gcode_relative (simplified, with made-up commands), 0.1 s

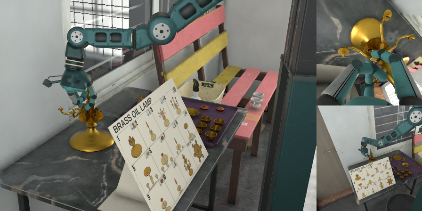R 598 60 156, -8 -30 -95, -27 -91 31, 21, tips 0 29 107, 12 7 151, -11 6 151. Base. Camera 201 1290 718, 10 -91 -40, -99 -12 3

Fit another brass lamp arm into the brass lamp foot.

G91 G1 X0.1 Y0.1 Z-2.6 A0.0 B0.0 C0.0 S5.5
